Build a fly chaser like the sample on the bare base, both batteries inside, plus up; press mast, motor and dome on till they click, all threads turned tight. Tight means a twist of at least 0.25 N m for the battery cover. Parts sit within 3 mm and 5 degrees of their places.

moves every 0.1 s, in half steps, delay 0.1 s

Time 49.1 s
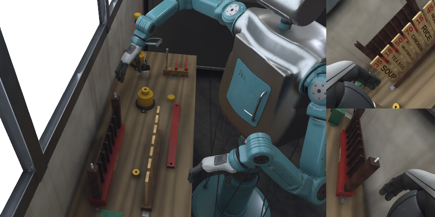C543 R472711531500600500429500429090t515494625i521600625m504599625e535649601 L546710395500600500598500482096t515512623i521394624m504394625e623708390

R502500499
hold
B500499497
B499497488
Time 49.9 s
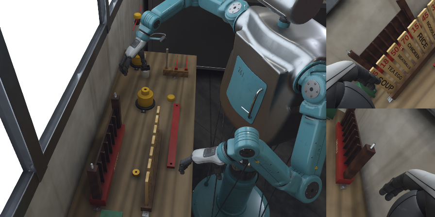C543 R477711550500600500422500438090t515494625i521600625m504599625e548649613 L535710406500600500596500471096t515512623i521394624m504394625e611708393

B496487432
B495487428
B495487428
B496487432
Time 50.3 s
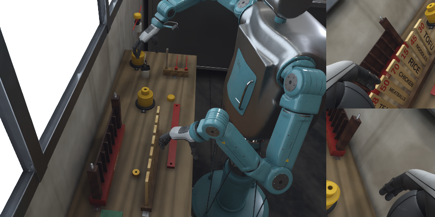C543 R493711583500600500410500456090t515494625i521600625m504599625e576649630 L519710431500600500587500451096t515512623i521394624m504394625e590708402

B496488437
B497490446
B498492457
B498494470
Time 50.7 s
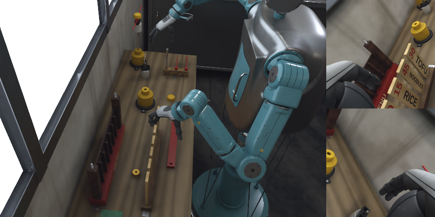C543 R509711605500600500404500471090t515494625i521600625m504599625e596649637 L511710451500600500579500438096t515512623i521394624m504394625e578708409

B499497484
hold
hold
hold
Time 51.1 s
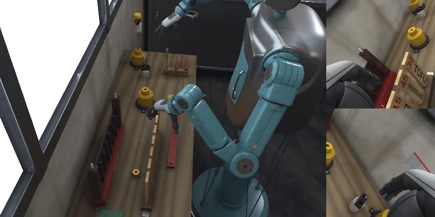C543 R514711610500600500403500475090t515494625i521600625m504599625e604649640 L509710456500600500576500435096t515512623i521394624m504394625e573708413

hold
hold
R500516500t501505500i500495500m500494500
R502532499t501511500i500489500m500489500
